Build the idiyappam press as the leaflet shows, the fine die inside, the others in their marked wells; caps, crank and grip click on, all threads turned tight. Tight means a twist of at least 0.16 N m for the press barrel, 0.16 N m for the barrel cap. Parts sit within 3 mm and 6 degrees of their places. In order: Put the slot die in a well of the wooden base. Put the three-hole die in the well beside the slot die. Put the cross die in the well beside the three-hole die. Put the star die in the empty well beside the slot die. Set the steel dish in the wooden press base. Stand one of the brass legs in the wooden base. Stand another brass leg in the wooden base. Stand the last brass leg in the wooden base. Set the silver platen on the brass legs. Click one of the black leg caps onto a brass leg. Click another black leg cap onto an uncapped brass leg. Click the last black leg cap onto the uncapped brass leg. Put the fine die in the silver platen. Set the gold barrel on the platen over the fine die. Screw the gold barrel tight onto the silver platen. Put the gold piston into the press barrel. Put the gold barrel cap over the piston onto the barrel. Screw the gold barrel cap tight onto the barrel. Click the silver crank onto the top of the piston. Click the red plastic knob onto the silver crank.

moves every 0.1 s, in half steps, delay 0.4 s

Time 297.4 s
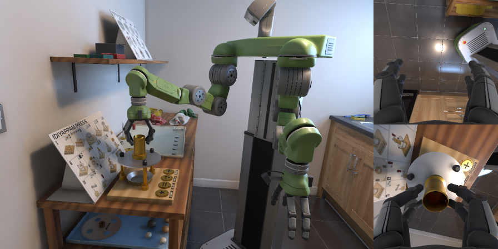C516 R452584473501600500592500539047t519468647i518532647m482531647r482469647e507541523 L576611393500600500505500600126t518574647i518426646m482426647r482574647e598573463

R502500502500384500500e498500500
R501498504498386500500e498500500
R501498504498386500500e498500500
R500498502500384500500
R502498502500398500500e498498498 Le500498498
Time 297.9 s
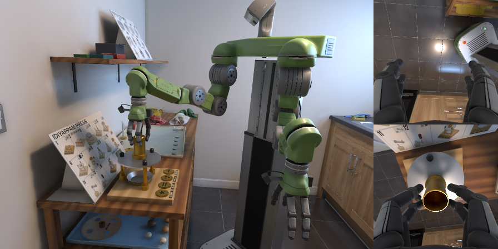C516 R452584473500600500513500599047t519468647i518532647m482531647r482469647e507541523 L576611393500600500505500600126t518574647i518426646m482426647r482574647e598573463

R502498502500440500500
hold
hold
R500498502498500500500
hold
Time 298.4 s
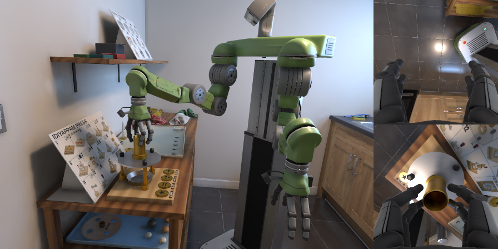C516 R452583473500600500423500564047t519468647i518532647m482531647r482469647e507540523 L576611393500600500505500600126t518574647i518426646m482426647r482574647e598573463

hold
R501500504t500504500i500496500m500496500r500504500
R501502504502500502500t500510500i500490500m500491500r500510500
Rt500512500i500488500m500488500r500512500
R502500502500508500500t500513500i500488500m500488500r500512500
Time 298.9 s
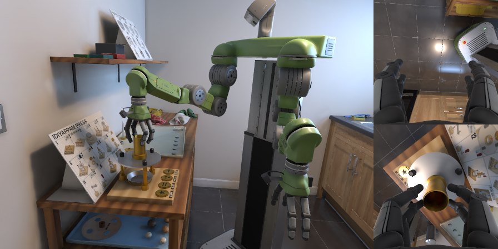C516 R451583473500600499418501557047t519468647i518532647m482531647r482469647e507541523 L576611393500600500505500600126t518574647i518426646m482426647r482574647e598573463

R502500502500546500500t499502499i500498499m500498499r500502499
R501500504500588500500t499502498i500495498m500496498r500505498
R501500504500610500500i500494497m500495497r500505497
R501500504498614500500t500504498e495512497
R502498502498614500500i500495498
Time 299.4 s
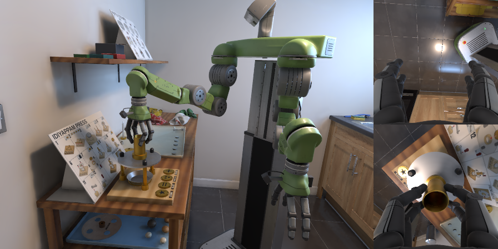C516 R451584474500600500419500558031t519477648i518524647m482524647r482477648e507541523 L576611393500600500505500600126t518574647i518426646m482426647r482574647e598573463

R503498504500614500500r500506498e498500498
R500498502500614500500e500496498
R500498502500614500500e500494498
R502498502500614500500e500500498
R503496504500614500500e500498498
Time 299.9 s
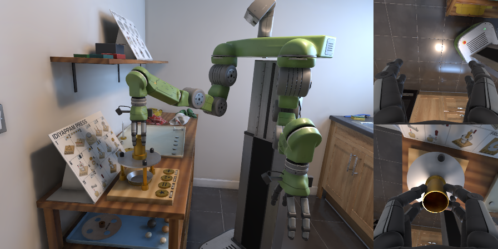C516 R451584474500600500497500600031t519476646i518523646m482523646r482477646e507545523 L576611393500600500505500600126t518574647i518426646m482426647r482574647e598573463

R501496504500614500500e498500498
R501496504500616500500e498500498
R502496502500616500500e498500498
R502496502500614500500e500498498
R500496502500614500500e498498498
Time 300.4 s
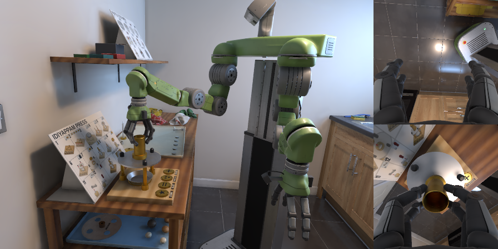C516 R452584474500600500584500555031t519476646i518523646m482524646r482477646e507545523 L576611393500600500505500600126t518574647i518426646m482426647r482574647e598573463

R501496504500614502500e498500498
R503496504500614502500e500498498
R502496502500614500500e500496500
R500496502498614500500e498498498
R501496504498614500500e498500498
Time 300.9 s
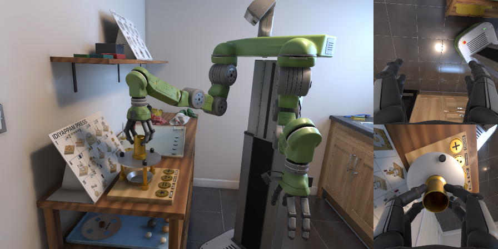C516 R451584474500600500590500456031t519477646i518524646m482524646r482477646e507545522 L576611393500600500505500600126t518574647i518426646m482426647r482574647e598573463

R503496504500614500500e498500498
R502496502500614500500e498498498
R502496502500614500500e498498498
R501496504498616500500e498498500
R501496504498616500500e498498500
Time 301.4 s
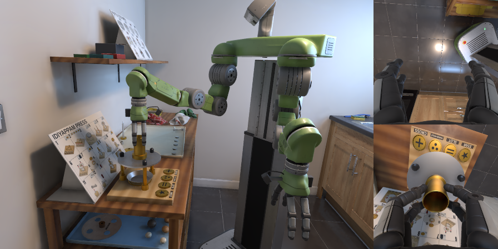C516 R451584474500600500508500400031t519477646i518524646m482524646r482477646e507545523 L576611393500600500505500600126t518574647i518426646m482426647r482574647e598573463

R503496504500614500500
R502496502500614500500
R502496502500608500500e495514495
R502496502500568500500
R503496504500526500500
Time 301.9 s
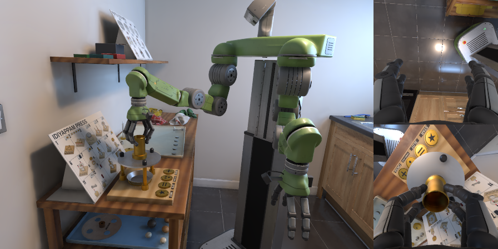C516 R451584474500600500418500442031t519477646i518524646m482524646r482477646e507545523 L576611393500600500505500600126t518574647i518426646m482426647r482574647e598573463

hold
hold
hold
R500496502
Rt500502499i500497499m500497499r500503499
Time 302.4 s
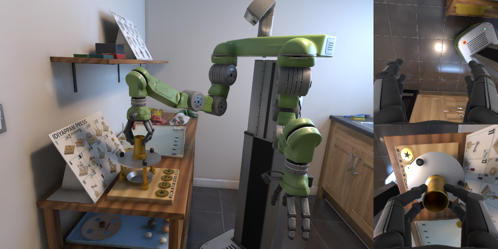C516 R451584474500600500401500510031t519477646i518524646m482524646r482477646e506548522 L575611393500600500505500600126t518574647i518426646m482426647r482574647e598573463

Rt500501500i500500501m500500501r500501500
R503498504500476500500t500499500i500501500m500501500r500499500
R503498504500432500500t500498500i500502500m500502500r500498500
R502498502500398500500t500497500i500502500m500502500r500498500
R502500502500386500500t500497500i500503500m500503500r500497500
R500500502500386500500t500495500i500506500m500506500r500494500e505474505 Le500502498
R501500504500386500500i500505500m500505500
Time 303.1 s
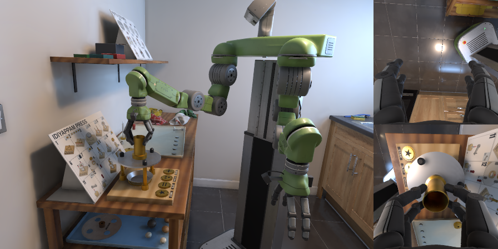C516 R451584474500600500400500498033t519476646i518525647m482525646r482476646e506548522 L576611393500600500505500600126t518574647i518426646m482426647r482574647e598573463

R500498502500386500500e500492502
R502500502500384500500t500498500
R502498502500384500500e498500498
R500496502500386500500e498502498
R501500504500386500500e498504498
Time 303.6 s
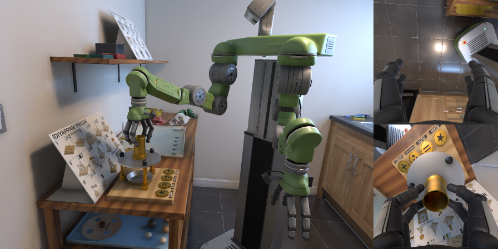C516 R451584474500600500450500414045t519470646i518531647m482530646r482470646e507542523 L576611393500600500505500600126t518574647i518426646m482426647r482574647e598573463

R500498502500386500500e498498498
R503500504500386500500e498500498
R502498502500386500500e498500498
R502500502500384500500e498500498
R502498502500386500500e498500498
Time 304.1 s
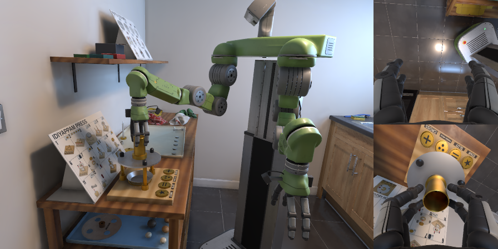C516 R451584474500600500549500413047t519468646i518531647m482531646r482469646e507542523 L576611393500600500505500600126t518574647i518426646m482426647r482574647e598573463

R503498504500386500500e498502498
R501498504500384500500e500502498
R500500502500384502500
R500500502500386502500e500498498
R502498502500386500500e498502498
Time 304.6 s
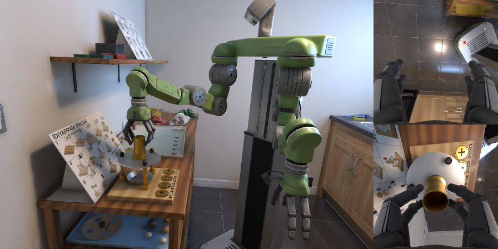C516 R452584474500600500600500497047t519468646i518531647m482531646r482469646e507542523 L576611393500600500505500600126t518574647i518426646m482426647r482574647e598573463

R500496502500386500500e498502498
R500498502500386500500e498498498
R503500504500384500500e498502498
R503498504500384500500e498502498
R503498504500386500500e498500498
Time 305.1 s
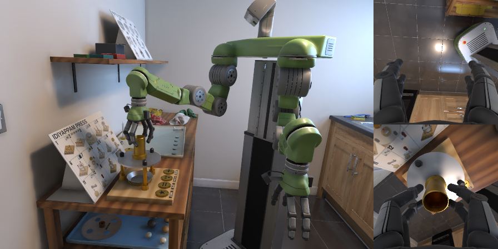C516 R451584474500600500553500585047t519468646i518531647m482531646r482469646e507542523 L576611393500600500505500600126t518574647i518426646m482426647r482574647e598573463

R500498502500386500500e500494498
R500500502500384500500e500494500
R500498502500410500500
R503500504500454500500
hold
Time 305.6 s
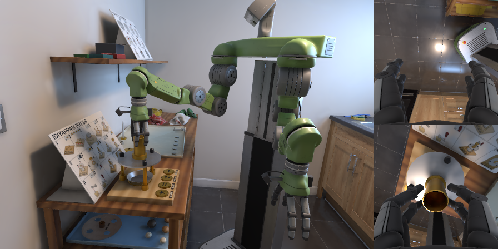C516 R452584474500600500454500589047t519468646i518531647m482531646r482469646e507542523 L576611393500600500505500600126t518574647i518426646m482426647r482574647e598573463

hold
R500498502
Rt499505500i500494500m500495500r500505500
Rt499511500i500489500m500489500r500511500
Rt500511500i500488500m500488500r500512500
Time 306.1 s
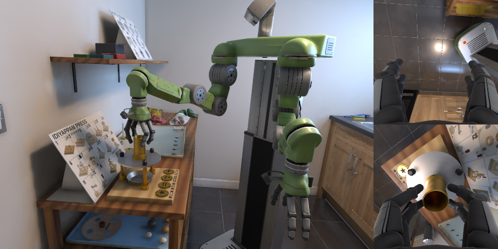C516 R452584474500600500416500554047t519468646i518531647m482531646r482469646e508540523 L576611393500600500505500600126t518574647i518426646m482426647r482574647e598573463

Rt500511500i500488500m500488500r500512500
Rt500501499i500497499m500498499r500502499
Rt500503498i500493497m500495497r500506497
R500500502500524500500
R500500502500568500500i500495498m500496498r500505498
R502498502500602500500t500502499i500497499m500498499r500503499
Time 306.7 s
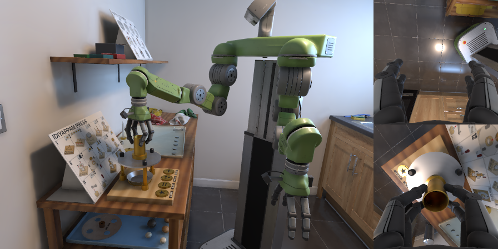C516 R451584474500600500416500555031t519477647i518524648m482523648r482477648e508540523 L576611393500600500505500600126t518574647i518426646m482426647r482574647e598573463

R503498504498614500500
R500498502498614500500t500503499i500495498m500496499r500504499
R500498502500614500500m500495499r500505498e497508496
R502498502500614500500t500504499i500494498e500496498
R502498502500614500500
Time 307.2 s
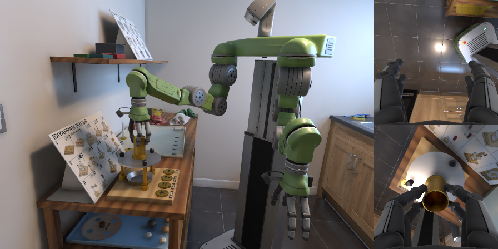C516 R451584474500600500455500589032t519476646i518524646m482524646r482476646e507543523 L576611393500600500505500600126t518574647i518426646m482426647r482574647e598573463

R500496502500614500500r500505499e498498498 Le500502498
R500496502500614500500e500498498
R501496504500614500500e500498500
R503498504500614500500e500500498
R502496502500614500500e500498498
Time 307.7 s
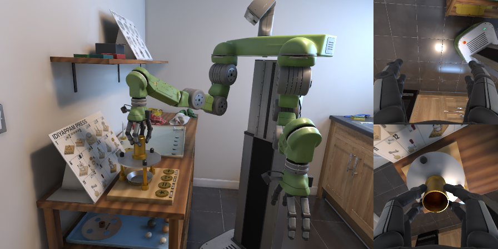C516 R452585474500600500544500590031t519476646i518523646m482523646r482476646e507546522 L576611393500600500505500600126t518574647i518426646m482426647r482574647e598573463

R500496502500614500500e500498498
R501496504500614500500e500494498 Le500502498
R501496504500614500500e500498498
R502496502500616500500e500496498 Le500494500
R502496502500616500500e498500498
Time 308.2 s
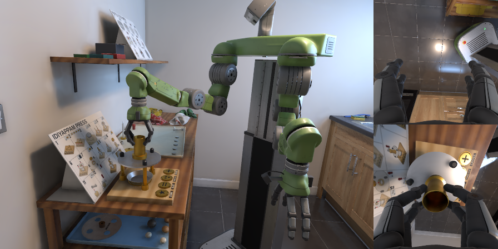C516 R452585473500600500600500498031t519476646i518523646m482523646r482476646e507546522 L576611393500600500505500600126t518574647i518426646m482426647r482574647e598573463

R503496504500614500500e498498498 Le500500498
R501498504500614500500e498500498
R500496502500614500500e498500498
R502496502500614500500e500498500 Le500502498
R503496504498614500500e500500500
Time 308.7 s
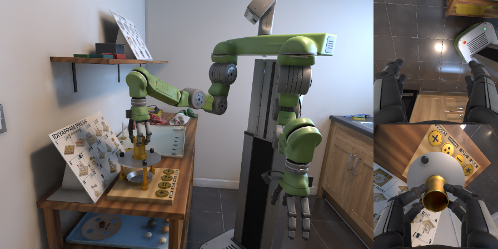C516 R451585474500600500550500413031t519476646i518523646m482523646r482476646e507545522 L575611393500600500505500600126t518574647i518426646m482426647r482574647e598573463

R503496504498614500500e500500500
R503496504500614500500e498500498
R502496502500614500500e497500496
R500496502500616500500e498502498
R500496502500616500500
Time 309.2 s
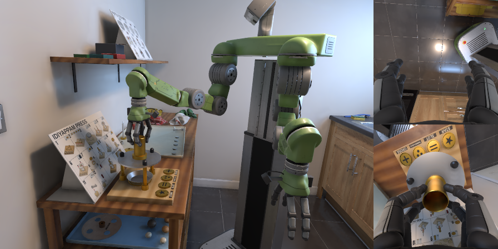C516 R451585474500600500451500413031t519476646i518523646m482523646r482476646e507545522 L575611393500600500505500600126t518574647i518426646m482426647r482574647e598573463

R503496504500590502500e497510496
R502496502500546502500
Rt499503499i501496499m501496499r501504499
Rt499502499i501497499m501498499r501503499
Ri501497499m501498499r501503499
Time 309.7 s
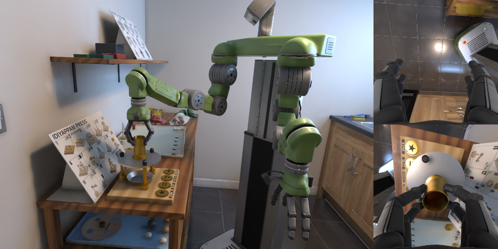C516 R451585474500600500400500496031t519476646i518523646m482523646r482476646e506547522 L576611393500600500505500600126t518574647i518426646m482426647r482574647e598573463

Ri501497499m501497499r501503499
Rt500502500i501497499m501497499r501503499
R503494504
hold
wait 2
Rt500501500i500498500m500498500r500502500
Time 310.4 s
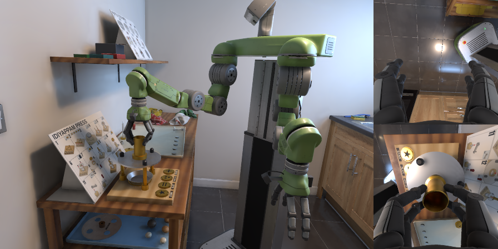C516 R451585474500600501400500507032t518476646i518524646m482524646r482476646e506547522 L576611393500600500505500600126t518574647i518426646m482426647r482574647e598573463

R502498502498492500500t500499500i500499500m500499500r500499500
R502498502500456500500i500501500m500501500
R501500504500416500500t500498500i500502500m500502500r500498500
R502500502500394500500t500498500i500502500m500503500r500498500
R502500502500390500500t500497500i500503500m500503500r500497500
R502498502500390500500t500495500i500505500m500505500r500495500
R501498504500390500500
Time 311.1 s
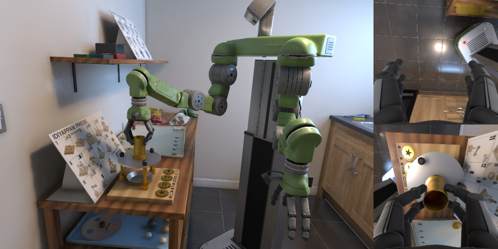C516 R451584474499600500400499495034t518475646i518525646m482524646r482475646e506547522 L576611393500600500505500600126t518574647i518426646m482426647r482574647e598573463

R501498504500390500500e498494498
R500498502502390500500m500502500r500498500e495502497 Le500494498
R500500502502390500500
R502498502500390500500e498498498
R502500502500390500500e498504498
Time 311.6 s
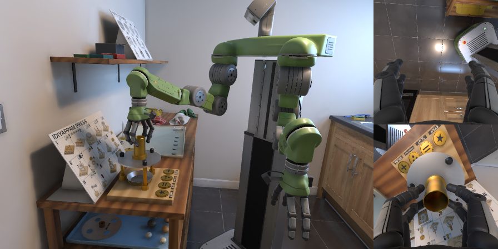C516 R452584474499600500448500414044t518470647i518530647m482529646r482470646e508542523 L576611393500600500505500600126t518574647i518426646m482426647r482574647e598574463

R502500502500392500500
R500498502500390500500e498496498
R501498504500390500500e498502498
R501498504500390500500e497504496
R502498502500390500500e498502498
